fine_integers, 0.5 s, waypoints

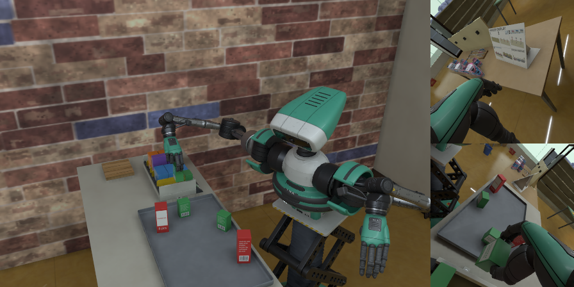R 304 -521 1017, 1 1 -100, 36 93 1, 45, tips 16 16 124, 24 77 126, 7 77 125, -10 43 56, -22 42 51. L 299 402 1086, -1 1 -100, -87 -50 0, 96, tips 15 12 123, 21 -106 124, 4 -106 125, -13 -107 122, -28 -104 102. Base. Camera 1226 781 1914, -60 -67 -44, -75 67 0
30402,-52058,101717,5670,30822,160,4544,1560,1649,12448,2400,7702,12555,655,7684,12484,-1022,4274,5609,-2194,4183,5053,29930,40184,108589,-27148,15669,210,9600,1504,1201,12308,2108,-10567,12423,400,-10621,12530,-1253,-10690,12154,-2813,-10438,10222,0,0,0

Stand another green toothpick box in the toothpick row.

26218,-58243,101517,5402,30950,4,3093,1642,3359,12194,2335,6795,12424,621,6860,12297,-1057,4218,5597,-2108,4052,5171,29997,40158,108552,-27165,15678,176,9600,1504,1201,12308,2108,-10567,12423,400,-10621,12530,-1253,-10690,12154,-2813,-10437,10222,-3,5,10
